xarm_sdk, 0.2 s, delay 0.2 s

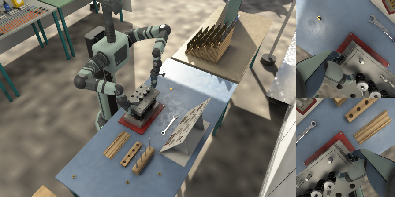R 441 -267 190, -3 87 -50, -2 -50 -87, 59, tips 13 13 104, 18 84 105, 3 85 105, -11 87 102. L 434 -60 190, -1 -86 -50, 4 -50 86, 58, tips 11 -13 104, 17 -84 105, 3 -85 105, -11 -86 102. Base. Camera 1120 -1075 1428, -39 55 -74, 83 56 -1
right.set_servo_cartesian([440.7, -266.7, 190.5, -119.8, 1.8, 0.9])
right.set_gripper_position(619)
right.move_thumb(13.0, 13.4, 104.5)
right.move_index(17.6, 84.4, 105.5)
right.move_middle(3.3, 85.1, 105.4)
right.move_ring(-10.6, 87.3, 102.2)
left.set_servo_cartesian([434.1, -60.2, 190.5, 120.3, 2.5, 0.7])
left.set_gripper_position(617)
left.move_thumb(10.9, -13.1, 104.3)
left.move_index(17.4, -83.8, 105.5)
left.move_middle(3.4, -84.6, 105.4)
left.move_ring(-10.8, -86.0, 102.2)
base.move(0.0, 0.0, 0.0)

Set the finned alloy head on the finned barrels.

right.set_servo_cartesian([440.4, -285.1, 196.9, -119.6, 1.6, 1.2])
right.set_gripper_position(680)
right.move_thumb(12.6, 1.7, 104.4)
right.move_index(17.5, 78.7, 105.6)
right.move_middle(3.3, 79.0, 105.5)
right.move_ring(-10.6, 80.4, 102.1)
left.set_servo_cartesian([434.2, -41.4, 197.8, 120.0, 2.3, 0.5])
left.set_gripper_position(712)
left.move_thumb(12.9, -2.1, 104.8)
left.move_index(17.4, -85.1, 105.8)
left.move_middle(3.4, -79.4, 105.4)
left.move_ring(-10.8, -79.1, 102.2)
base.move(0.2, -0.2, 0.0)
